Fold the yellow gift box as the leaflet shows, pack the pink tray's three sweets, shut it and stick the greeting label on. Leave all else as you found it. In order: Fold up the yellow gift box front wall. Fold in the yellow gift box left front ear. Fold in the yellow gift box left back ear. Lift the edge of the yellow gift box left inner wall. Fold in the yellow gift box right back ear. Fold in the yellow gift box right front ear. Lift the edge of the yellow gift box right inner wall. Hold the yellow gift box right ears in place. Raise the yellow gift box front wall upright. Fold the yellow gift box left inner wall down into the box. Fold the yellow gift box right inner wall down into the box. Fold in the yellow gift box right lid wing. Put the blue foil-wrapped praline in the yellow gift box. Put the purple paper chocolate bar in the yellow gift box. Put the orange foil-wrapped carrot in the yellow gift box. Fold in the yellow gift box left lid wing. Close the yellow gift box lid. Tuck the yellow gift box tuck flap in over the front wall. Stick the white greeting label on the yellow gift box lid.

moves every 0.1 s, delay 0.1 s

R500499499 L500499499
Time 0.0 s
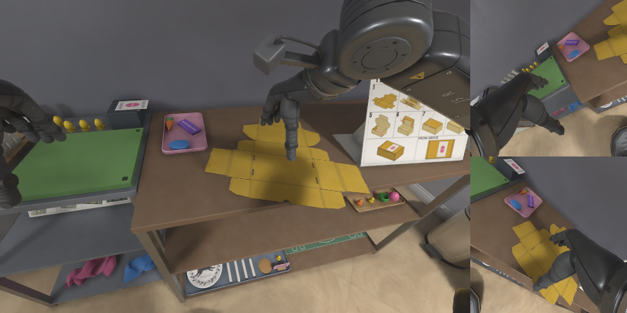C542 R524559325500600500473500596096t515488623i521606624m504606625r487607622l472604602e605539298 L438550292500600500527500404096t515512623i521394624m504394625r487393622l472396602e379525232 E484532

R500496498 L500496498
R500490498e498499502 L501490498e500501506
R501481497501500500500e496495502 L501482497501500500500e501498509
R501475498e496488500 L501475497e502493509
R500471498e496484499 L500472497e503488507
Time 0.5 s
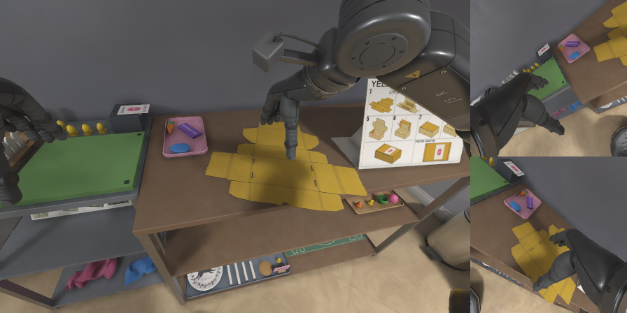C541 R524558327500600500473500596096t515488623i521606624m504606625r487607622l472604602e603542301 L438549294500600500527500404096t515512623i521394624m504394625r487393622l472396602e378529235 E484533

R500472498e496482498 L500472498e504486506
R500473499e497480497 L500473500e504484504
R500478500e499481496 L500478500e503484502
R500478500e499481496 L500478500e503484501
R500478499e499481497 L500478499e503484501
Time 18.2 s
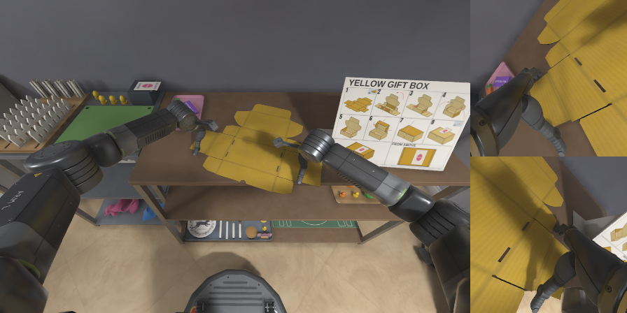C550 R562648351506599488535509593096t515464606i521630607m503632608r487631604l469624585e607600278 L469648381497600491467490406096t515536606i521371607m504369608r487369605l469376585e414583302 E500549

R487500491499494500500m502496502 L484499471499493500500
R485500491499492500500m502496502 L484499471499493500500m500502501
R485500492499491501500m502496502 L484499472499493500500
R485499492499490501500 L484499472499493500500
R484500492499489500500m501496502 L485499472499493500500e479498485
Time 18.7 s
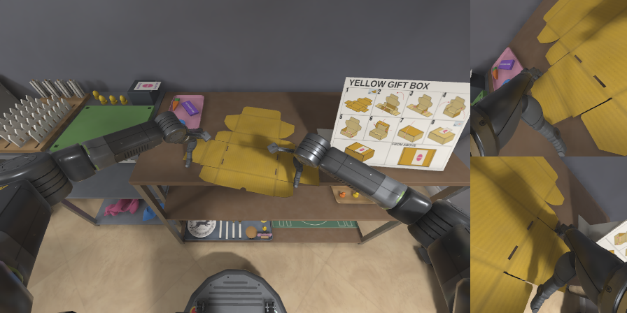C550 R556648348508599488526509596096t515464606i521630607m504631608r487631604l469624585e607601278 L462647367498600490477490403096t515536606i521370607m504370608r487369605l469376585e401584294 E500549

R484500492499489500500 L486500471499493500500e480497485
R483500492499489500500 L486500471500493500500
R484500492498490500500 L486500470500492500500
R484500492498490501500m501498501 L486499470499492500500
R487500492499491501500 L487499471499493500500
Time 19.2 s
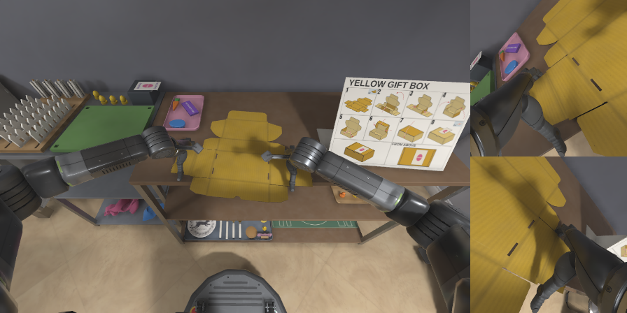C550 R549648345510599490509509599096t515464606i520630607m504629608r487631604l469624585e606601278 L454648353499600491490491401096t515536606i521370607m504370608r487369605l469376585e390583285 E500549

R491501491499494500500i501500501m501499501 L487499472499494500500
R495500491499497500500 L490500474499495501500
R498500490i501499501m501499501 L494499479
R500500492m501499501 L498500486500499500500
L500500493
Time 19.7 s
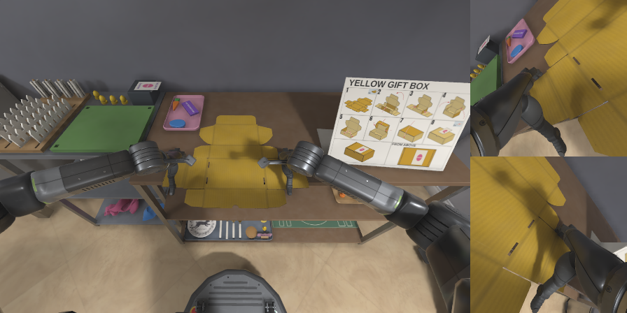C550 R545648342510599491501509600096t515464606i521631607m505630608r487631604l469624585e606602278 L449647341500599490500490401096t515536606i521370607m504370608r487369605l469376585e384583278 E500549

Lm499501501
Rm500499501 L501499500499500500500
Ri500498501
hold
R503499499499499501500m499498501 L499498499500501500500
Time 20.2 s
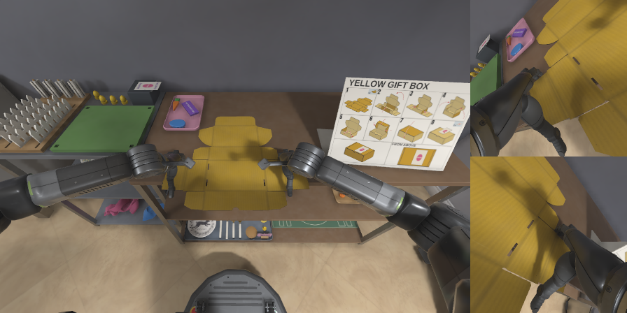C550 R545648341510599490500510600096t515464606i522630607m505631608r487631604l469624585e607602277 L449647339500599490500490401096t515536606i521370607m504370608r487369605l469376585e383583277 E500549

R514490502498494505500m499498500 L493489495502507500500
R524481505498488509500i500499500 L486481490505514499500
R520480509499484508500m499500500 L483483480506518499500m501499499
R508486510500481506500i499501500m500502500 L483493470505520498500
R498493511500480503500i499501500 L483502465504520498500
